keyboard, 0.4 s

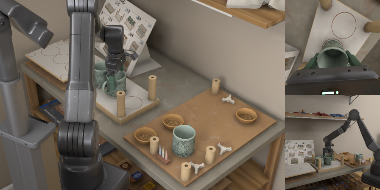R -106 1050 1566, 0 100 0, -32 0 -95, 87. Base. Camera 1142, 0 58 81, 100 -1 0

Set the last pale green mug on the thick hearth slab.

> r6 z8
